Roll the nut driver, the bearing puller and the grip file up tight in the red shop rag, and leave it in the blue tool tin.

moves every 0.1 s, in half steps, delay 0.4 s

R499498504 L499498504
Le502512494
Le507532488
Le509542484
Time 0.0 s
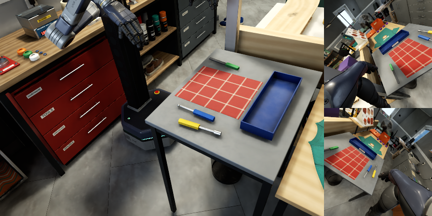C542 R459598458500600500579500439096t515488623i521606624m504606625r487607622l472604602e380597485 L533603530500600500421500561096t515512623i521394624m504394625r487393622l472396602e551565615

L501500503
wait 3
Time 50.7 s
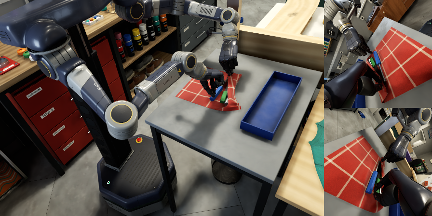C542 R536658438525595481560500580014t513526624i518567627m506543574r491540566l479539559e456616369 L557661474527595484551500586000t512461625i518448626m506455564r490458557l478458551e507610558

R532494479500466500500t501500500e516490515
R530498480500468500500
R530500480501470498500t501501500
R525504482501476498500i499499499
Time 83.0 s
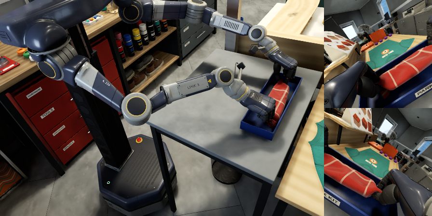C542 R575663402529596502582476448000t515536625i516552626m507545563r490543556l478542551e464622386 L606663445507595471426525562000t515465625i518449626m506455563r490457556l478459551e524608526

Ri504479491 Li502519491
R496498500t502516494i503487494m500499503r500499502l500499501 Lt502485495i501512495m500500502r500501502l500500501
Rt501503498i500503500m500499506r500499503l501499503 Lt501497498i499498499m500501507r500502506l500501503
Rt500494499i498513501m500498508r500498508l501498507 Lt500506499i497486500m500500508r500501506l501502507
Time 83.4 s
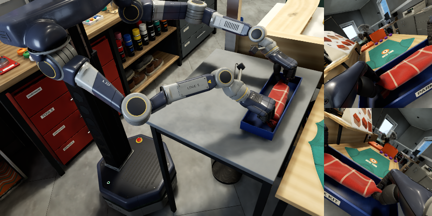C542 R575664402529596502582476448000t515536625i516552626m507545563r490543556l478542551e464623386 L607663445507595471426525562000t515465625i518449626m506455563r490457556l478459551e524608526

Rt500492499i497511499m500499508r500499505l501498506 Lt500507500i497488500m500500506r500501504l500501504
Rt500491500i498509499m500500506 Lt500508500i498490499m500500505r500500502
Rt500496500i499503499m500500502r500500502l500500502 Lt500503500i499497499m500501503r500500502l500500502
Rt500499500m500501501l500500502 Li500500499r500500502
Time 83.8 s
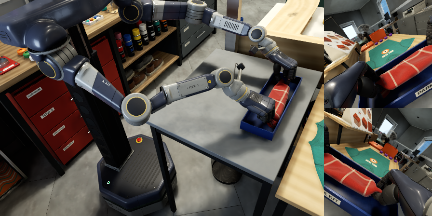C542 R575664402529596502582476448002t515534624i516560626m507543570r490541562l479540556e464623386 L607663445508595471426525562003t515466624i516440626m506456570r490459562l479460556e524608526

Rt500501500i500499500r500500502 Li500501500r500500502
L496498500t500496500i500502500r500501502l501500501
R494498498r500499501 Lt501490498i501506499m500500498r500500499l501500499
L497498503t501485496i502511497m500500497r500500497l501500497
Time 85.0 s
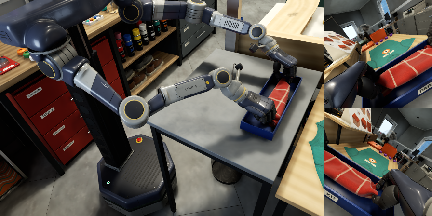C542 R572662400529596502582476448010t515529624i515564625m507544574r490540566l478539560e461624383 L608662448507595471426525562000t516463623i516442624m506456569r490460560l479460554e524608528

R460450503505500509500 L482450534508500507500t500507501r500501503
R446454515505500509500 L467452545508500507500
R436458526505500509500 L453458552506500507500m500500502r500500502l500500502
R432464531505500509500e488496482 L448464555506500507500m500500502
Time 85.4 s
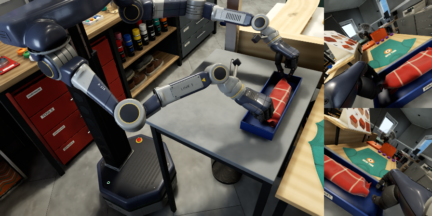C542 R566652398525597505583481447010t515529624i515564625m507544574r490540566l478539560e459622378 L608652455503597474425519564005t515467624i516438625m507456570r490460562l479460556e525602530

R434468530505500509500 L451468553506500507500m500500502r500500502l500500502
R449476520503500508500 L461476538504500506500m500500502r500500502e481478536
R467484513 L476484523502500505500e491480518
R483494506 L487492510l501500501e499494504
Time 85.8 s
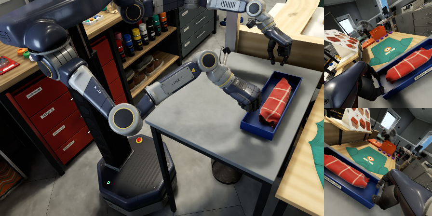C542 R554644403520598508583487447010t515529624i515564625m507544574r490540566l478539560e456621373 L600644465499598479424513564009t515470624i516436626m507456572r490460564l478461558e521594543

Le500500500
hold
R497498501
hold
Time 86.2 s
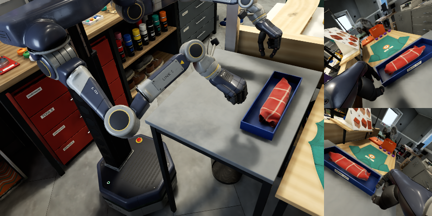C542 R546641406517598510584490446010t515529624i515564625m507544574r490540566l478539560e455621372 L594640472496598481424509564009t515470624i515436626m507456574r491460566l479461559e517590549

hold
hold
hold
hold
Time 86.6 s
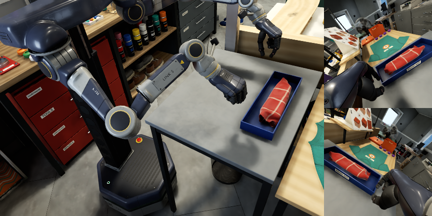C542 R546641407517598509584491446010t515529624i515564625m507544574r490540566l478539560e455622372 L594641472496598481424509564009t515470624i515436626m507456574r491460566l479461560e517590550

hold
hold
hold
hold
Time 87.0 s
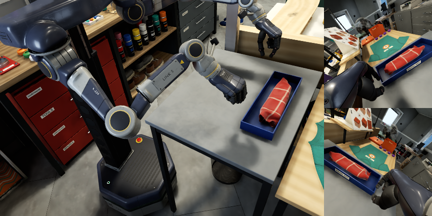C542 R546641407517598510584491446010t515529624i515564625m507544574r490540566l478539560e455622372 L594641472496598481424509564009t515470624i515436626m507456574r491460566l479461560e517590550

hold
hold
hold
hold
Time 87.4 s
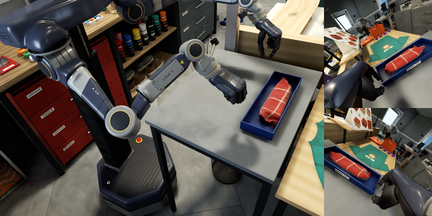C542 R546641407517598510584491446010t515529624i515564625m507544574r490540566l478539560e455622372 L594641472496598481424509564009t515470624i515436626m507456574r491460566l479461560e517590550

done
